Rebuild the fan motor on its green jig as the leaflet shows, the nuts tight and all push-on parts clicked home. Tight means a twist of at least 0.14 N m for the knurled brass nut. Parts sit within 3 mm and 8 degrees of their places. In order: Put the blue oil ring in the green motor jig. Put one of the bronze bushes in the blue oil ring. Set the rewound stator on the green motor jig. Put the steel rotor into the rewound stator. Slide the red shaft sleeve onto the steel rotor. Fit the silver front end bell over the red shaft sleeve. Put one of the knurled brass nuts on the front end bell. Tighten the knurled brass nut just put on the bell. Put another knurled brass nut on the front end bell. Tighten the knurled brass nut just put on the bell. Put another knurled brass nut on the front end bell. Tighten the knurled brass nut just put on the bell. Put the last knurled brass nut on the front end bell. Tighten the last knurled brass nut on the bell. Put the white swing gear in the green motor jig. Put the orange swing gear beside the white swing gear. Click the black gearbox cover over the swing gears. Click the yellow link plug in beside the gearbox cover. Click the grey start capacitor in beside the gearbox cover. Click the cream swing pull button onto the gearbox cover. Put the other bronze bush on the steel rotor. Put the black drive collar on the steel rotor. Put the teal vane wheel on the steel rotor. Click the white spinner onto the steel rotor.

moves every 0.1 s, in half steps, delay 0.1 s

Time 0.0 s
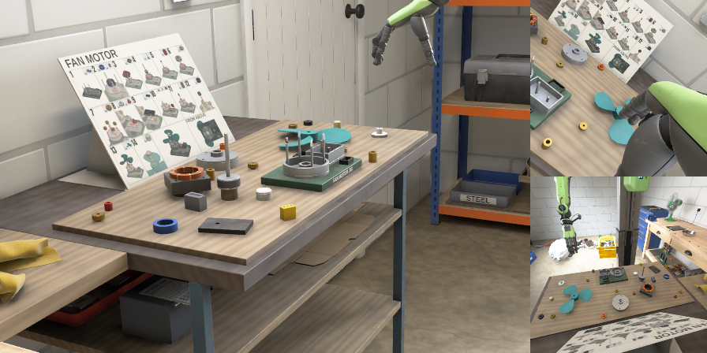C517 R572570680500600500408500539096t515488623i521606624m504606625r487607622e629465641

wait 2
Ri501500500r500489501
Ri502500500m501500500r500458494
Ri502500500m502500500r502437467
Rm502500500r503450448
Rr502478458
Rr501496480
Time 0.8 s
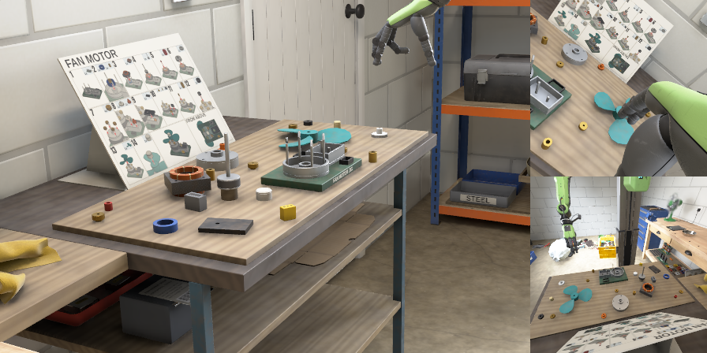C517 R572570680500600500408500539096t515488623i523605624m506606625r489543590e629465641

Rr500499493
Rr500500495
Rr500501496 B501500505
B503500518
R498500500 B507500535
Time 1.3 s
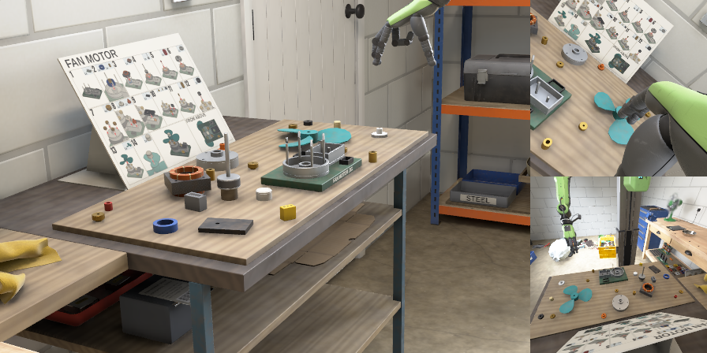C517 R572570680500600500408500539096t515488623i523606624m506606625r490540567e628465641

R494500499 B510500551
R490500498 B512501562
B513501569
B513501570
B512501565
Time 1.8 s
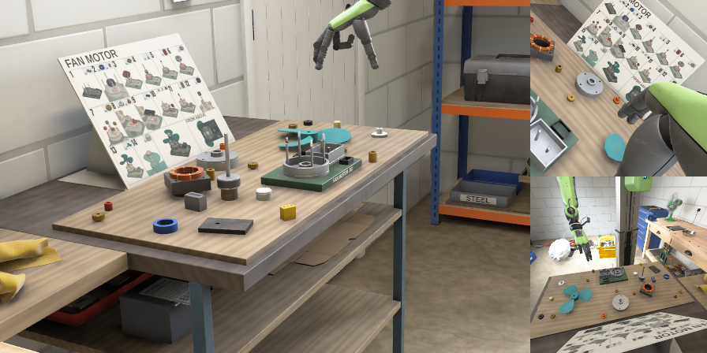C517 R531570672500600500402500519096t515488623i523606624m506606625r490540566e591465647

R502498498 B510501555
B508500541
B505500524
R504500501
R508500503
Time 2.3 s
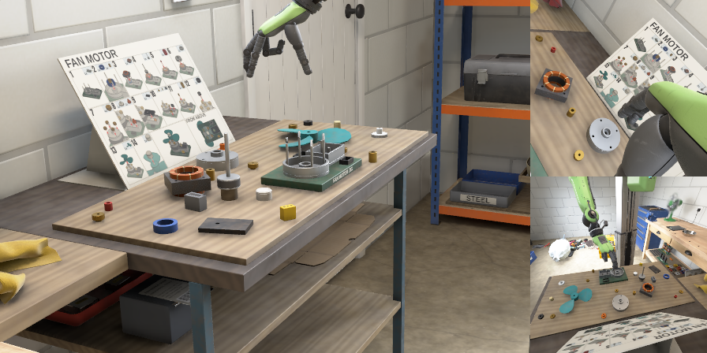C517 R504570662500600500400500503096t515488623i523606624m506606625r490540566e571465646

hold
hold
hold
hold
hold
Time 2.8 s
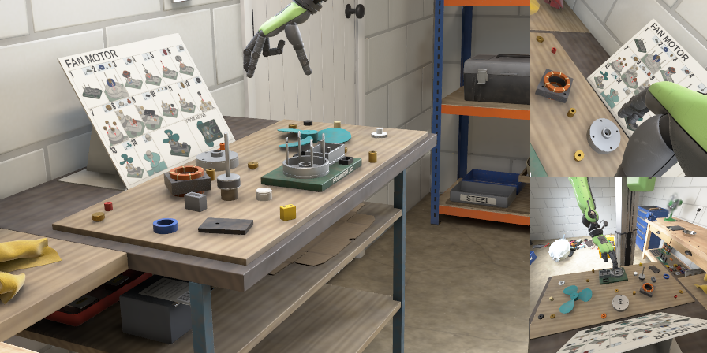C517 R505570662500600500400500503096t515488623i523606624m506606625r490540566e572465646

R500500500
R500500502503502505500
R497502506507504507500
R495504505509506509500
R493508507511508510500
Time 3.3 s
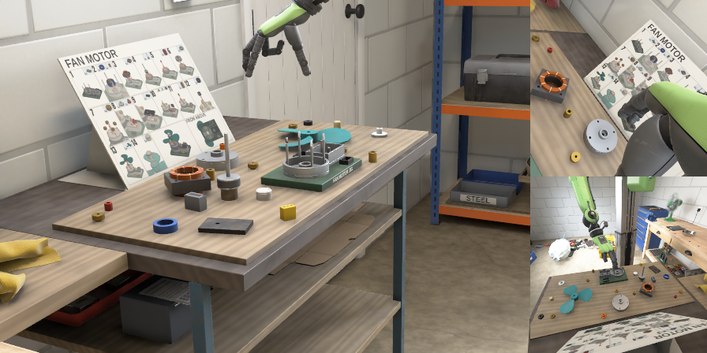C517 R504570663497600502400497505096t515488623i523606624m506606625r490540566e574467646

R491510507510510512500
R489512504512512514500
R488514502514514514500
R484516496516514513500
R480520487515516510500
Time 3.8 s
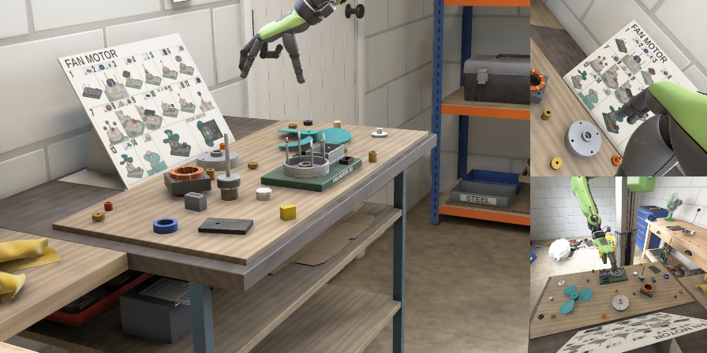C517 R501573665487598515402485515096t515488623i523606624m506606625r490540566e584482642

R475524476513518510500
R467526465511518508500
R461526453510518503500
R455524440506516501500
R446520427502514498500
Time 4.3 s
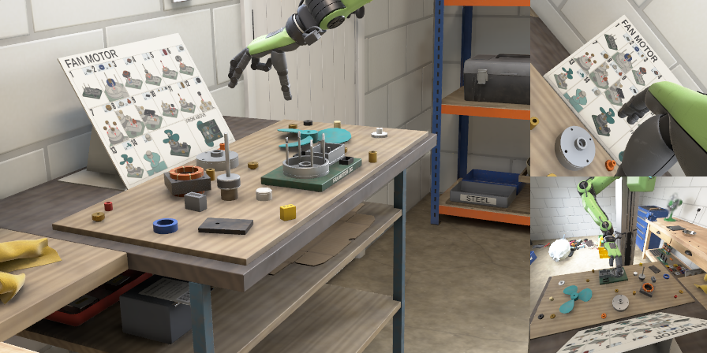C517 R493579657485595528407477528096t515488623i523606624m506606625r490540566e588506630

R438514414501510496500
R432508401497506493500
R432502392493504493500
R433498384489500492500
R438494379487498492500
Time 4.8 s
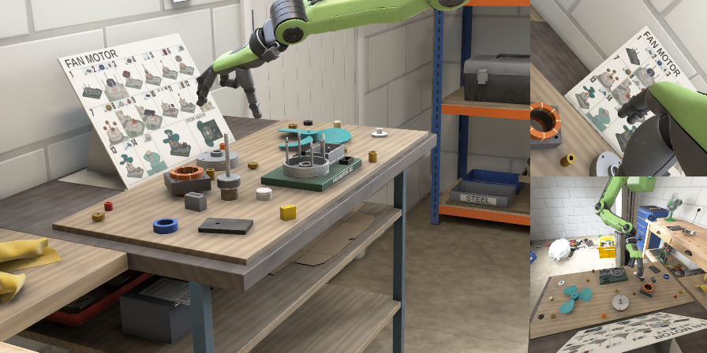C517 R478582635491596527408481535096t515488623i523606624m506606625r490540566e578526613

R438488375485494492500
R440480375485490492500
R444472378485488494500
R449466383485486494500
R458468392487486494500
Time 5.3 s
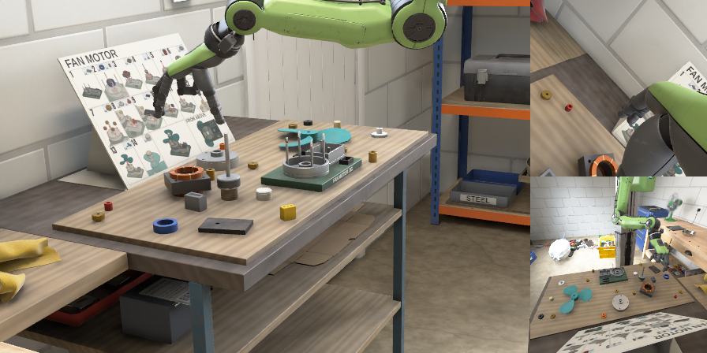C517 R461577599497599512405493530096t515488623i523606624m506606625r490540566e558539586

R466472404486486496500
R474476417488488498500
R480480430490490498500
R486484445492492497500
R490488462494494497500
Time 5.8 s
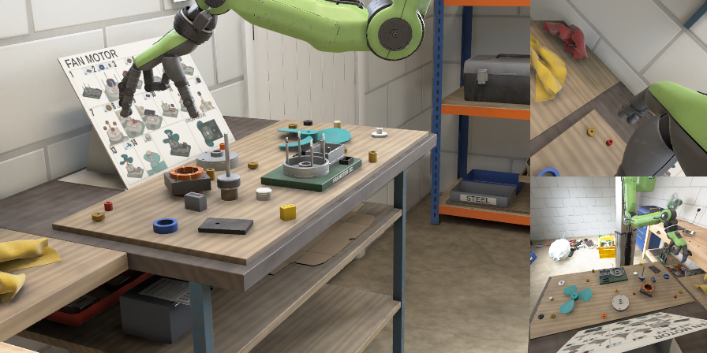C517 R454571579499600503402498520096t515488623i523606624m506606625r490540566e550540574

R495494479
R497498491
hold
R500500498
hold
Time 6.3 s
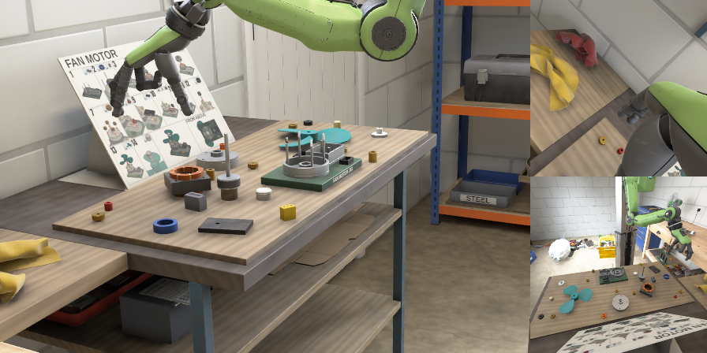C517 R452569573500600500401500517096t515488623i523606624m506606625r490540566e547539570

hold
R502504500t500501500i500498501m500499500
R506522501t500509501i500488501m500491500
R512546500500500500500t500512501i500486501m500488500
R510568500t500514501i501489500m500488500
R504582499500498500500t500511500i501490499m500488500
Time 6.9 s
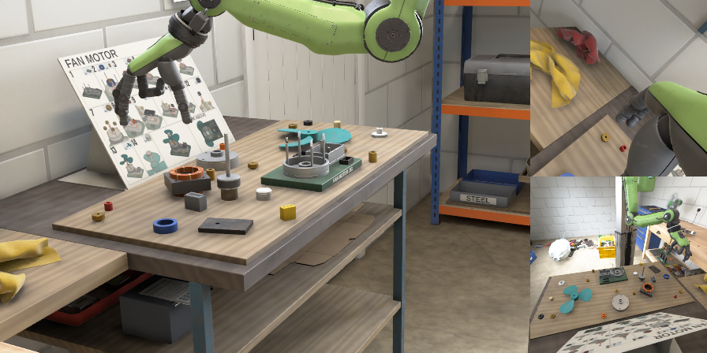C517 R454576573500600500401500517082t515498624i523592626m506596625r490540566e550540570

R500588500t500509500i500491500m500488500
R500588500500498500500t500503500i500495500m500495500
R500578500500498502500t500505500i500497500m500495500
R500564500t500508500i500496500r500500499
R500550500500498500500t500502500i500499500r500500499
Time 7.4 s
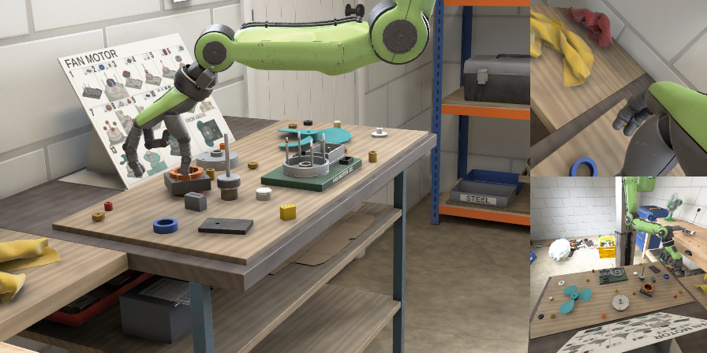C517 R454596573500600500401500515061t515508624i524583625m506585625r490540566e551541569

R500536500t500506500i500497500m500496500
R500520500t500499500i500501500m501500500r500500501
Rm500501500
hold
hold
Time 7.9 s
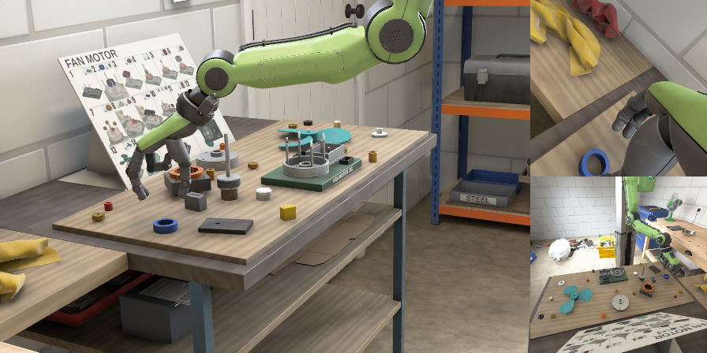C517 R454604573500600500401500515055t515512624i524582625m506582625r490540566e550540569

R500524502
R500546502
R500554500500498500500
R500548500
R502536500
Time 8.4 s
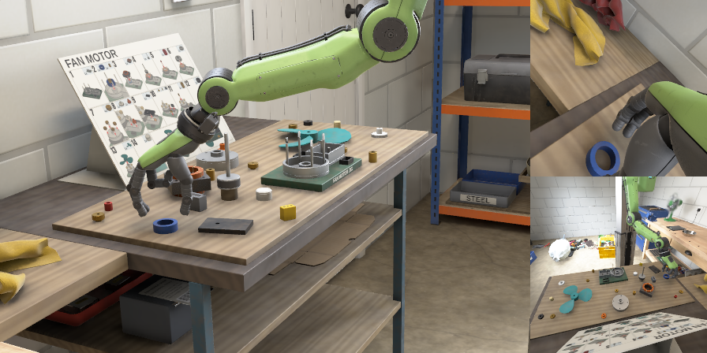C517 R454614573501600500401500514055t515512624i524582625m506582625r490540566e546539568

R500524500
hold
R500504500
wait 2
Rt500504500i500496500m500496500
Rt500505500i500495500m500495500
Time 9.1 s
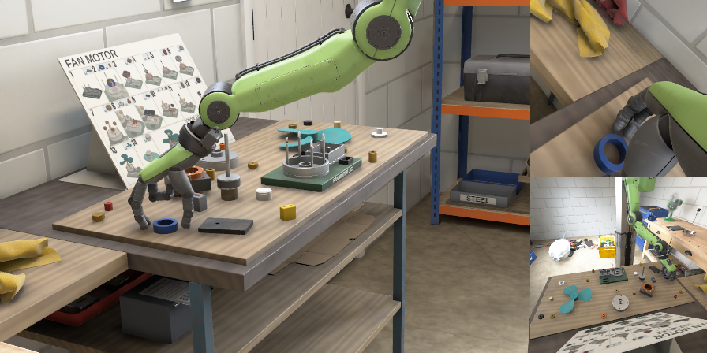C517 R454618573500600500401500514055t515512624i524582625m506582625r490540566e545539568

Rt500505500i500495500m500495500
Rt500504500i500495500m500495500
Rt500504500i500495500m500495500
Rt500504500i500495500m500495500
Rt500504500i500495500m500495500
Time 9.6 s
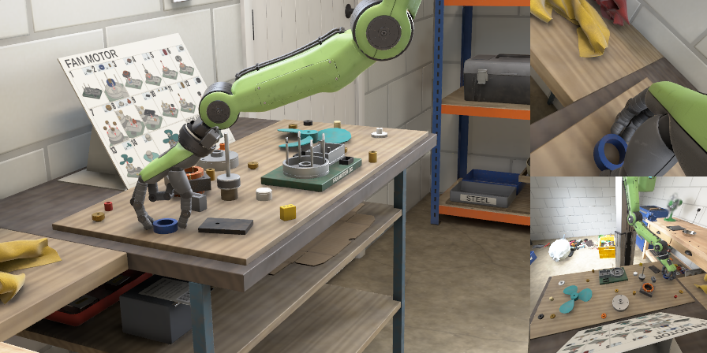C517 R454617573500600500401500514040t515519624i524574625m506574625r490540566e545539568

Rt500499500i500499500m500495500
Rt500499500m500495500
Rt500507499i499497499m500498499r500500499
Rt501515497i499494499m500497498r500500497
Rt501513498i500495499m500498498
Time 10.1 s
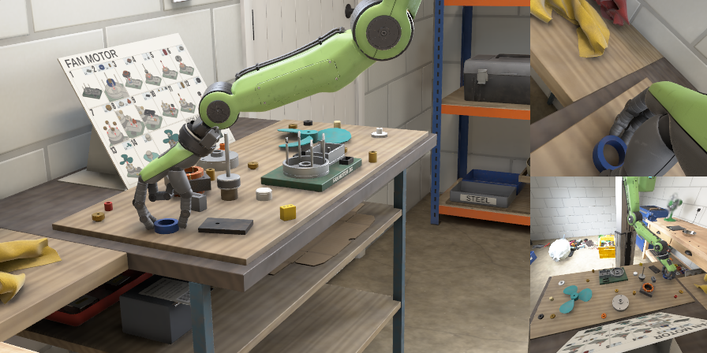C517 R454617573500600500401500514037t515519625i523571625m506570626r490540566e545539568

Rt501512498i500494499m500496499r500500497
Rt501512498i499493499m500495499r500500497
Rr500500497
Rm500494498r500500497
Rt501513497r500501497
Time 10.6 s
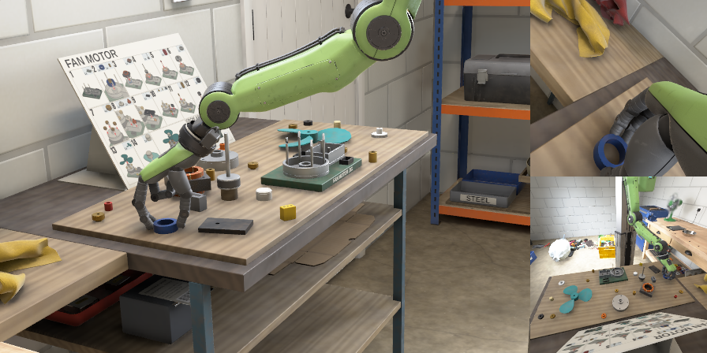C517 R454617573500600500401500514035t515521624i524572625m506571625r490540561e545539568

R500496500i499492498
R502472500t501514497r500501497
R505446505500502500500
R521430521500508500500r500501498
R539426538500514500500t501516497i499492498m500493498
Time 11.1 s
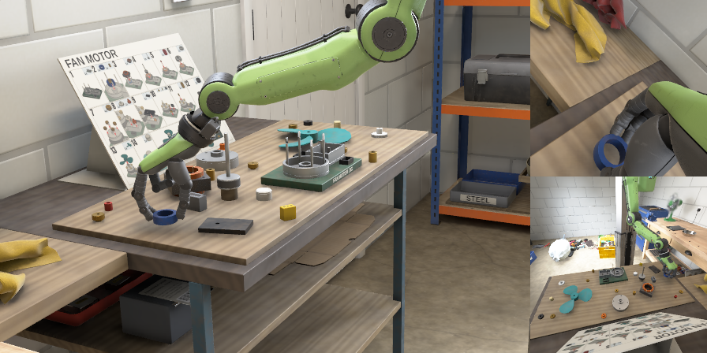C517 R455610574500600500401500515035t515521624i523571625m506570625r490542557e551540570

R553430553500518502500t501517497i499491499r500501499
R560436560500522502500
R563440562500524500500i499491498r500501500
R563440564500524498500
R563440564502526500500
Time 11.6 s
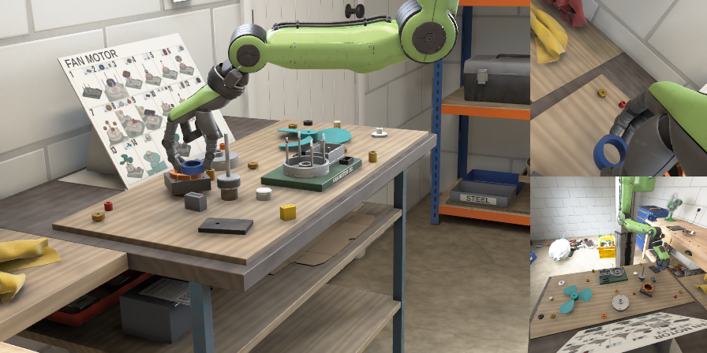C517 R469592588499600500406499533035t515521624i524571626m506570625r490543556e568541583

R565444565502528500500
R569456567502530500500
R570470571502530500500
R572490574502528500500
R573504576502526500500
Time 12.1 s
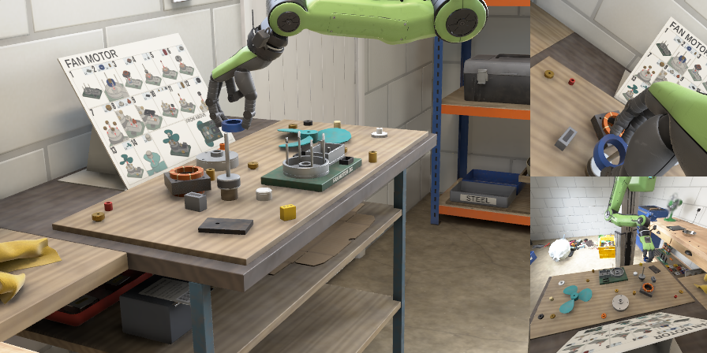C517 R485581604498600501416498554035t515521624i524571625m506570625r490543556e581535598

R575514576502522500500
R575518576502520500500
R574520574500516500500
R570520571500512502500
R561520564500508500500
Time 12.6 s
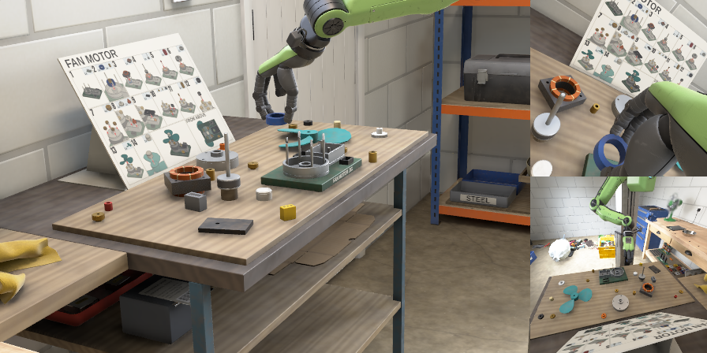C517 R505584624498600503428496570035t515521624i524571625m506570625r490543556e596518617

R552518555500506498500
R537522538498506498500
R521524521498506498500
R509516509
R502504502
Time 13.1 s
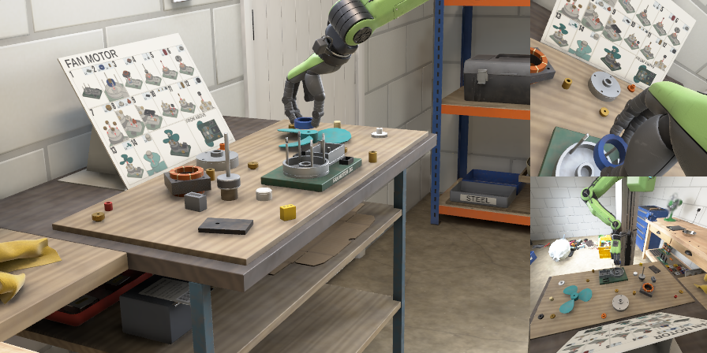C517 R518591637499600502433498574035t515521624i524571625m506570625r490543556e600507625

R500500500500500500500
hold
R500504500
R498528500498496500500
R494554501498492500500
R496564501498492498500
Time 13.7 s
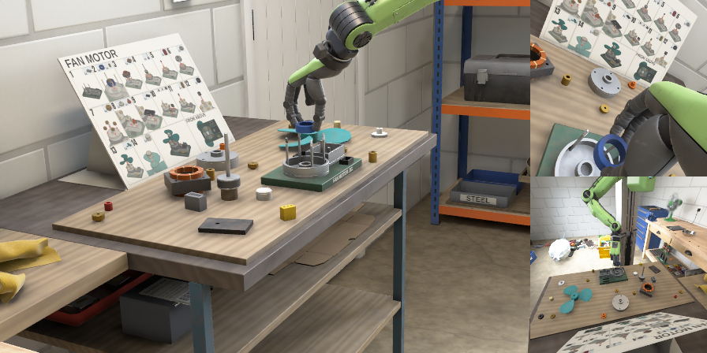C517 R518595637499600501432498573035t515521624i524571625m506570625r490543556e600512621

R498560502498492498500
R500546502
R500532500498496500500
R500516500500498500500
R500504500
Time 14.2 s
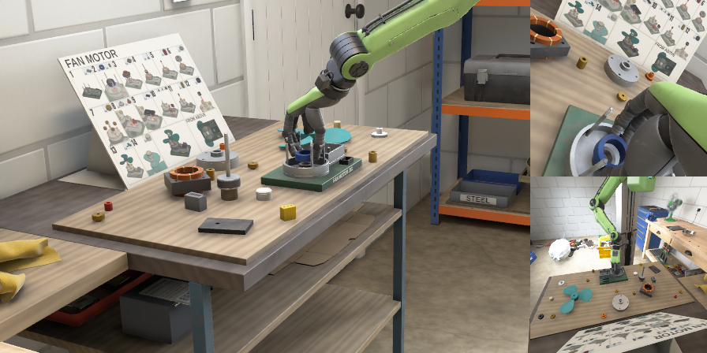C517 R517607637500600500428500569035t515521624i524571625m506570625r490543556e598519615

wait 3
R500500500
hold
R500502500
R500506500
R500506500
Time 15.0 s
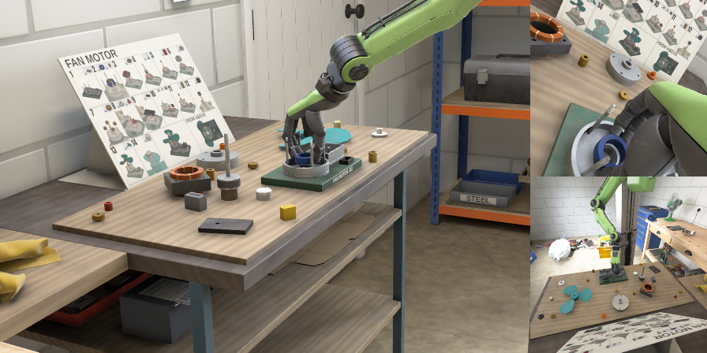C517 R517608637500600500428500569035t515521624i524571625m506570625r490543556e597520614

R500506500t502517496
R500506500500498500500
R500506500
R500508500500498500500
R500508500
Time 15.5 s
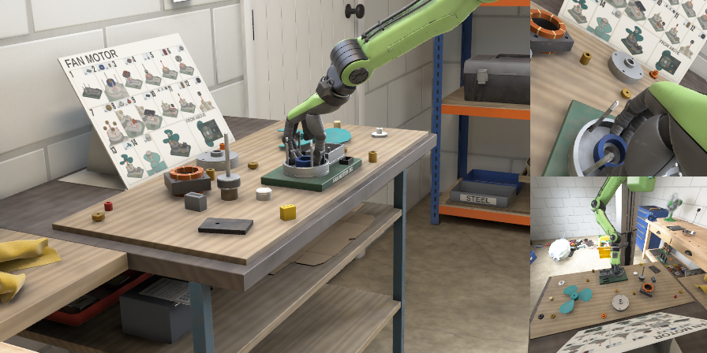C517 R517610637500600500427500568035t515521624i524571625m506570625r490543556e597521613

R500506500
hold
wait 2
Rt501509498i500495499m500497499
Rt499500500i500499500m500499500
Rt500499500i500502500m500502500
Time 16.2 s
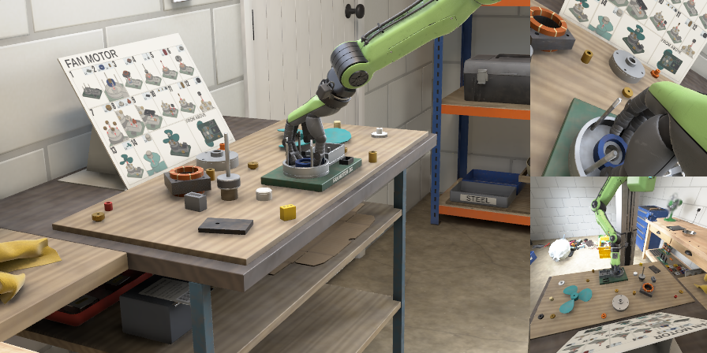C517 R517611637500600500427500568036t515520624i524572625m506570625r490543556e597522613

Rt500498500i500503500m500503500
Rt500497500i500504500m500504500
Rt500497500i500504500m500504500
Ri500502500m500504500
Rm500504500
Rm500505501
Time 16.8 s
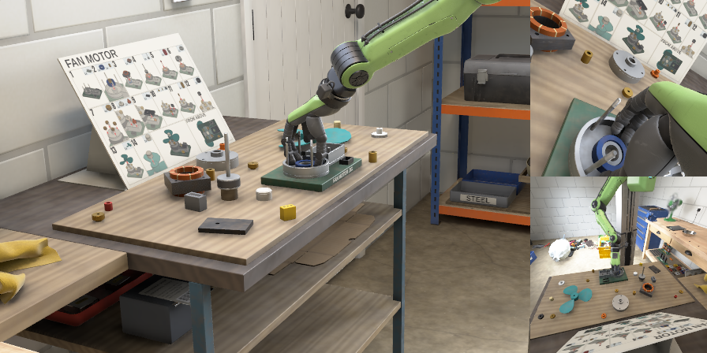C517 R517610637500600500427500568045t515516624i524577625m506574625r490543556e597522613

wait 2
Rm500505501
hold
Rm500505501
Rm500506501
R500486500
R500458500500504500500
R498428498502506502500m499502500
R495406493504506503500m499498500
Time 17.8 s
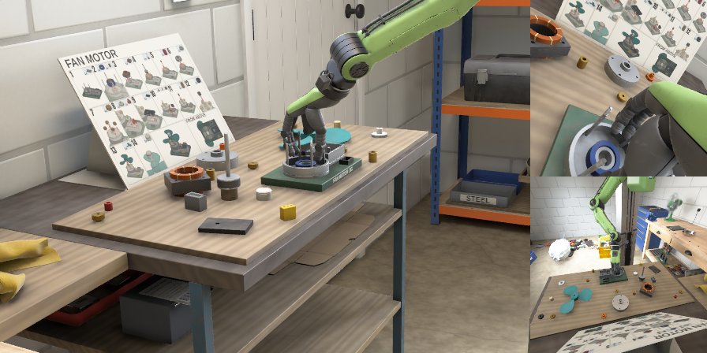C517 R517602637499600501428499570048t515516624i524577625m506580626r490543556e599516618

R477408480504506503500t500506500i500495500m500495500r500497510
R450426460504508503500t500505500m501495500
R425450446504508501500t500505500i500495500m501494500
R412466440500506498500t500500499i500499500m500499500
R408474439498500498500t500505499i500497500m500497499
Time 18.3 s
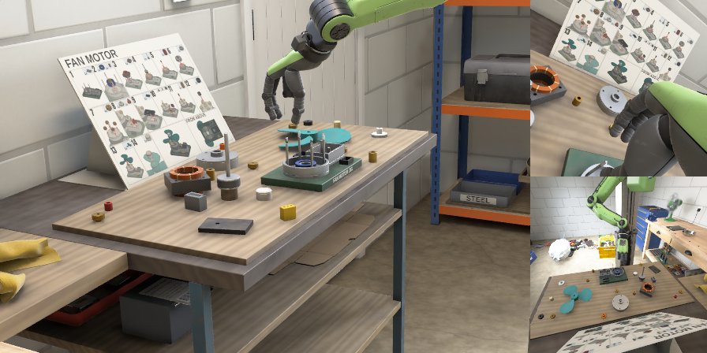C517 R505585629498600504433496574037t515521624i524571625m507573626r490540566e595515620

R408474441496492497500t500502500i500499500m500497500
R448484472500492498500t500504500i500498500m500496499
R519502521504500503500t500500501i500501500m500498500
R572518558505500505500
R591520569505490507500i500501500
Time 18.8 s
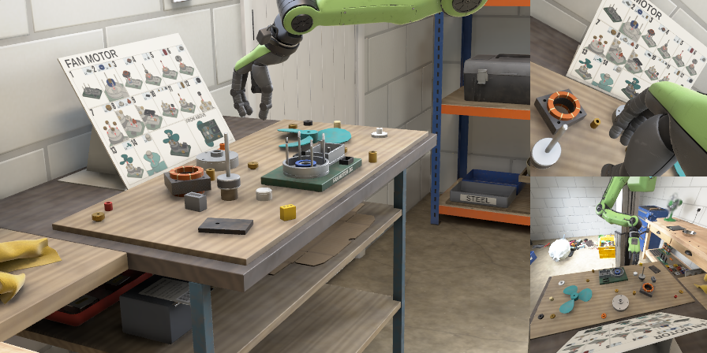C517 R495582624499600505431496572031t515524624i524570625m507570625r490540566e585526611

R582518561503478507500
R561514548499470504500
R552512540496466499500
R560514546493466495500
R570516555492474489500
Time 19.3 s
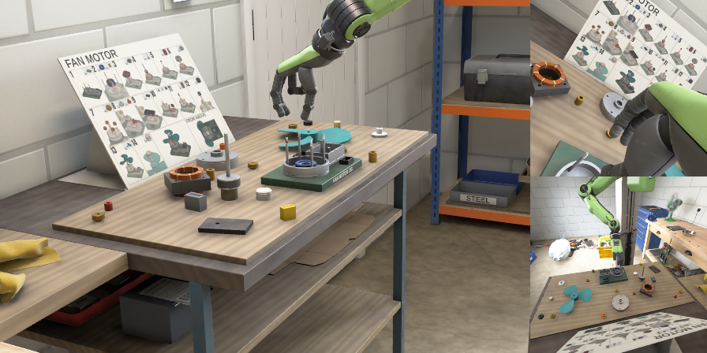C517 R515587640495600503415494552032t515523625i524571625m507570625r490540566e598496633

R581516563492486485500
R576516558492488485500
R561518548494482489500
R549516538497474495500
R542516531498468500500
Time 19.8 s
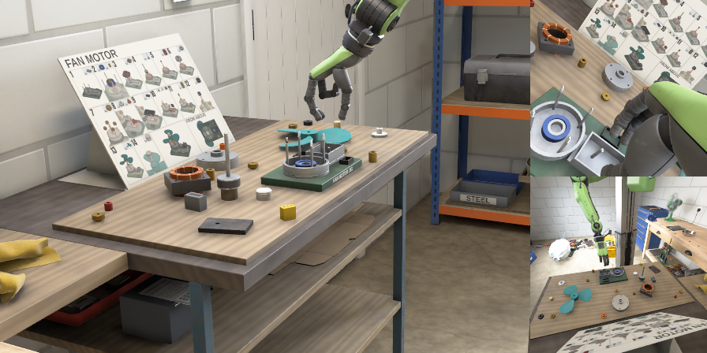C517 R532591652505600497408506539032t515523625i524571625m507570625r490540566e594483640

R549520534499472504500
R565530549501486506500
R575534554501500506500
R569532549503508505500
R557526539504510503500
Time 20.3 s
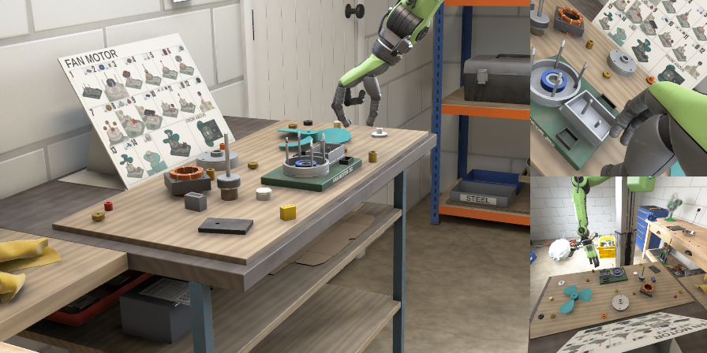C517 R549599665502600498404502526032t515523625i524571625m507570625r490540566e602490634

R542520531504512503500
R527514520
R511506508502504500500
hold
R500500500
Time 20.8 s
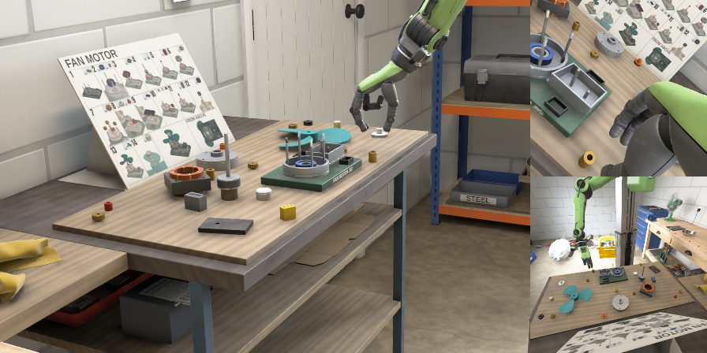C517 R556602670501600499405501532032t515523625i524571625m507570625r490540566e603494632

hold
R498506498500506500500
R495520491500518500500
R494530487500526500500
R492534487500530500500
R493534491502528500500
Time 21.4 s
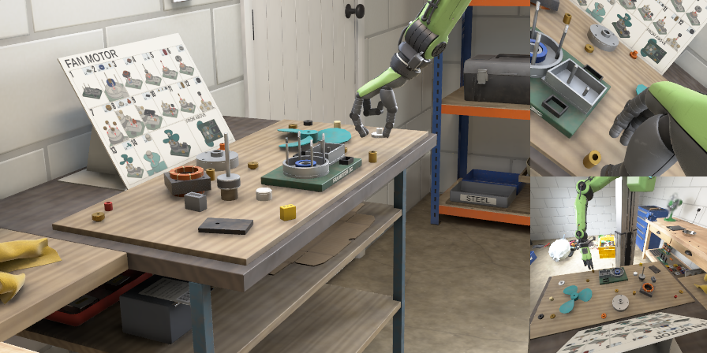C517 R555606668501600499409501542032t515523625i524571625m507570625r490540566e604498629

R495536495502526500500
R498532498502522500500
R498528498502514500500
R500518500502506500500
R500508500
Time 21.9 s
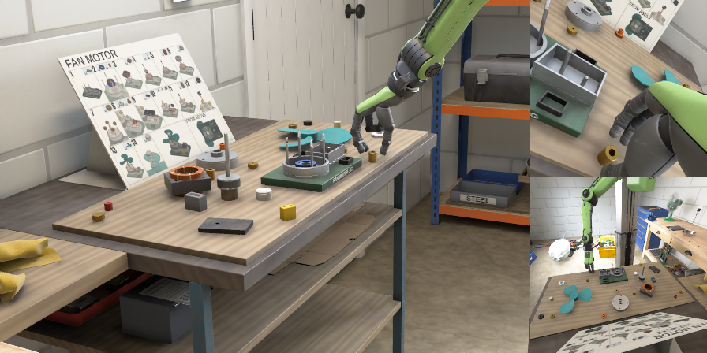C517 R554614667500600500420500560032t515523625i524571625m507570625r490540566e604507623

hold
hold
Rt500506500i500495500m500495500
hold
Rt500506500i500495500m500495500
Rt500505500i500495500m500495500
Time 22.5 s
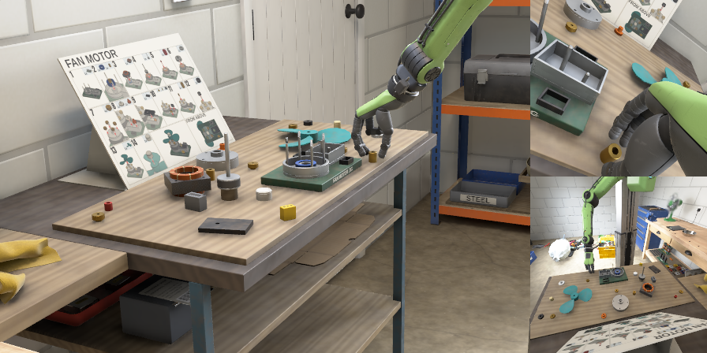C517 R554616667500600500420500561024t515527625i524567625m507566625r490540566e603509622

Rt500505500i500495500m500495500
Rt500505500i500495500m500495500
Rt500506500i500495500m500495500
Rt500501500i500494500m500495500
Rt500505498i499498499m500499499
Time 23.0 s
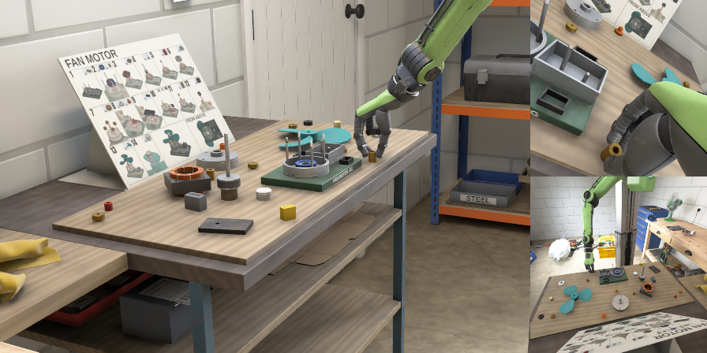C517 R554615667500600500420500561012t515533625i524560626m507559626r490540566e603509622

Rt501512496i499496498m499497498r500500498
Rt502520493i498494497m499495496r500500497
Rt502519493i498492497m499492496
Rt502517494i498491497r500500497
Ri498490496r500500497
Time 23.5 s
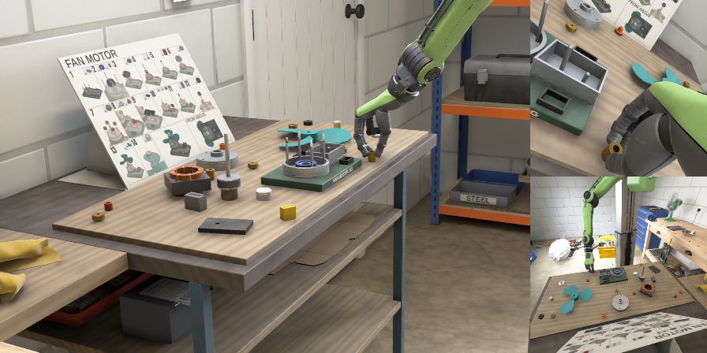C517 R554616667500600500420500560009t515536624i524561626m506559625r490540563e603509622

Ri498489496
Rr500501497
hold
R500492498500496500500
R500476500500484500500r500501498
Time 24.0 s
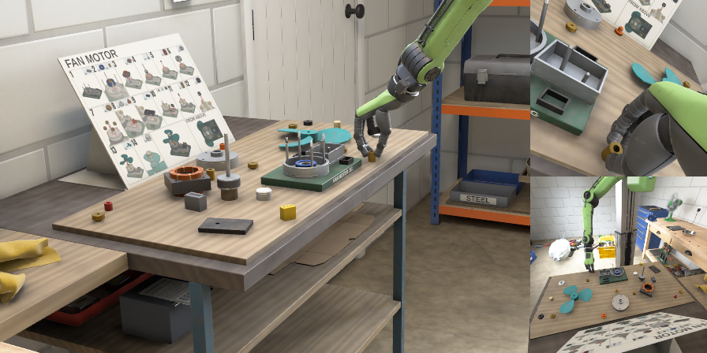C517 R554615667500600500420500560008t515536624i524560625m505558624r490541559e604508623

R500466500500476500500
R500466500500474500500
R500468498500474500500r500501498
R500468498500474500500
R495472495498486500500
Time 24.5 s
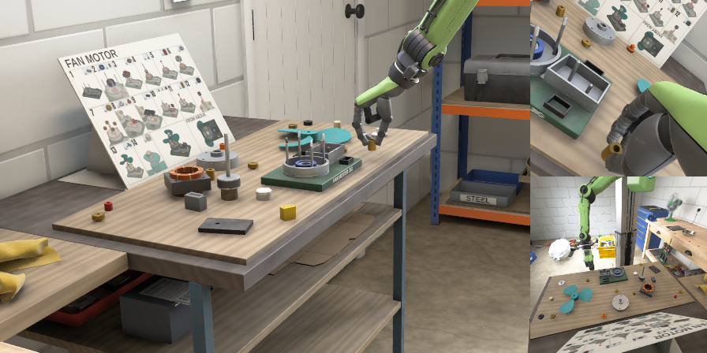C517 R554608667500600500410500544008t515536624i524560625m505558624r490542556e605501627

R485476490495508495500
R480480487493526493500
R483486489495534493500
R483486489499534494500
R476480482501532494500
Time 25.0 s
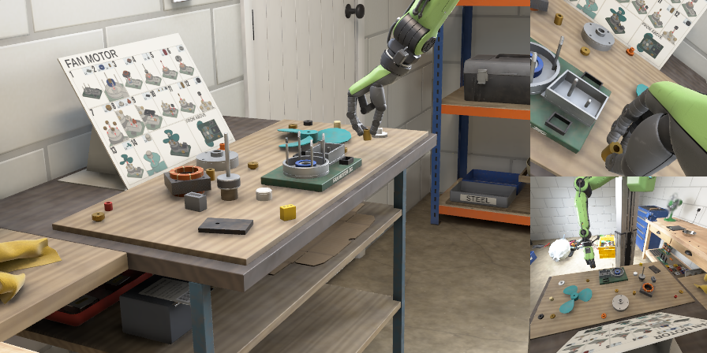C517 R551602665505600495416507554008t515536624i524560625m505558624r490543555e603492633

R471474477503526496500
R469476475502522498500
R469478475504516501500
R469478475504510501500
R469478475502506502500
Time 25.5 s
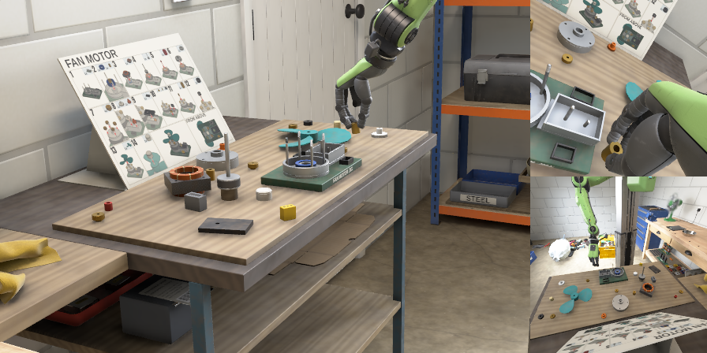C517 R544597659506600496429507570008t515536624i524560625m505558624r490543555e601488636

R469478475502504502500
R469478475502502502500
R470478473502500502500
R472480473502500502500
R471480475502498502500
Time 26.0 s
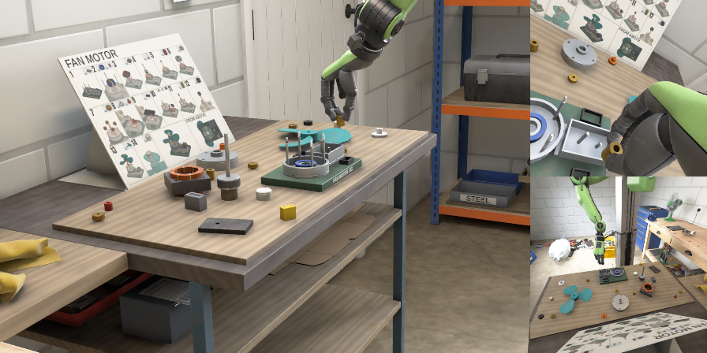C517 R535591653505600498431505572008t515536624i524560625m505558624r490543555e597485638

R471480475502498502500
R472478473502496502500
R474484474501494504500
R474492474501492504500
R476498474501492504500
